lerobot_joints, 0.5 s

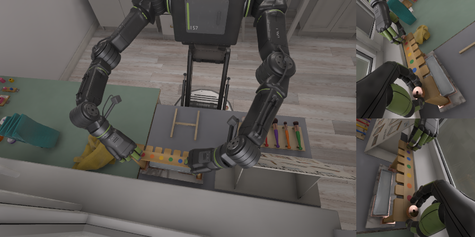R joints 73 30 -57 53 91 -75 -50, 633 -195 215, 0 0 -100, 42 91 0, 33, tips 15 23 124, 24 71 126, 6 70 125, -10 40 66, -21 39 60. L joints 84 9 -76 30 109 -76 -69, 634 56 214, 0 0 -100, -7 100 0, 20, tips 15 -29 124, 24 -64 125, 6 -64 125, -10 -43 56, -22 -41 51. Torso joints 432. Base. Camera 819 71 871, -46 -17 -87, -20 98 -8
{"right_j1.pos": 73.5, "right_j2.pos": 29.7, "right_j3.pos": -56.9, "right_j4.pos": 52.9, "right_j5.pos": 91.2, "right_j6.pos": -75.0, "right_j7.pos": -49.9, "right_grip.pos": 34, "right_thumb_x.pos": 14.6, "right_thumb_y.pos": 22.7, "right_thumb_z.pos": 124.5, "right_index_x.pos": 24.1, "right_index_y.pos": 70.6, "right_index_z.pos": 125.8, "right_middle_x.pos": 5.8, "right_middle_y.pos": 70.4, "right_middle_z.pos": 125.2, "right_ring_x.pos": -9.6, "right_ring_y.pos": 40.4, "right_ring_z.pos": 65.6, "right_little_x.pos": -21.4, "right_little_y.pos": 38.6, "right_little_z.pos": 59.6, "left_j1.pos": 83.7, "left_j2.pos": 8.6, "left_j3.pos": -75.7, "left_j4.pos": 30.4, "left_j5.pos": 109.5, "left_j6.pos": -76.0, "left_j7.pos": -69.2, "left_grip.pos": 21, "left_thumb_x.pos": 15.2, "left_thumb_y.pos": -29.3, "left_thumb_z.pos": 123.9, "left_index_x.pos": 24.2, "left_index_y.pos": -64.2, "left_index_z.pos": 125.2, "left_middle_x.pos": 5.9, "left_middle_y.pos": -64.0, "left_middle_z.pos": 125.1, "left_ring_x.pos": -9.7, "left_ring_y.pos": -42.9, "left_ring_z.pos": 56.0, "left_little_x.pos": -21.5, "left_little_y.pos": -41.4, "left_little_z.pos": 51.4, "t1.pos": 431.8, "forward.pos": 0.0, "left.pos": 0.0, "turn_left.pos": 0.0}

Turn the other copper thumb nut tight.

{"right_j1.pos": 73.8, "right_j2.pos": 29.3, "right_j3.pos": -57.1, "right_j4.pos": 52.4, "right_j5.pos": 91.0, "right_j6.pos": -75.1, "right_j7.pos": -49.9, "right_grip.pos": 23, "right_thumb_x.pos": 14.6, "right_thumb_y.pos": 28.7, "right_thumb_z.pos": 124.5, "right_index_x.pos": 24.1, "right_index_y.pos": 63.6, "right_index_z.pos": 125.8, "right_middle_x.pos": 5.8, "right_middle_y.pos": 65.4, "right_middle_z.pos": 125.2, "right_ring_x.pos": -9.6, "right_ring_y.pos": 40.4, "right_ring_z.pos": 65.8, "right_little_x.pos": -21.2, "right_little_y.pos": 38.6, "right_little_z.pos": 59.7, "left_j1.pos": 83.6, "left_j2.pos": 9.5, "left_j3.pos": -75.7, "left_j4.pos": 32.1, "left_j5.pos": 109.3, "left_j6.pos": -75.7, "left_j7.pos": -68.1, "left_grip.pos": 6, "left_thumb_x.pos": 14.6, "left_thumb_y.pos": -32.3, "left_thumb_z.pos": 123.4, "left_index_x.pos": 23.7, "left_index_y.pos": -62.7, "left_index_z.pos": 125.2, "left_middle_x.pos": 5.9, "left_middle_y.pos": -62.0, "left_middle_z.pos": 124.7, "left_ring_x.pos": -9.8, "left_ring_y.pos": -43.1, "left_ring_z.pos": 55.7, "left_little_x.pos": -21.2, "left_little_y.pos": -41.6, "left_little_z.pos": 52.1, "t1.pos": 431.8, "forward.pos": 0.0, "left.pos": 0.0, "turn_left.pos": 0.0}
